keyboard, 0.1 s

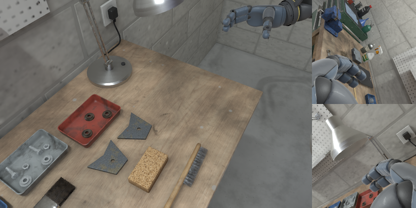R 214 353 548, -61 16 -78, -77 11 63, 83, tips 17 -11 104, 26 92 107, 7 92 107. L 109 330 -66, -71 -5 71, 68 -33 65, 83, tips 17 11 104, 26 -92 107, 7 -92 107. Camera 644, -1 75 66, 100 2 0

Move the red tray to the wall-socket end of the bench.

R> d1 f7 L> d1 f7
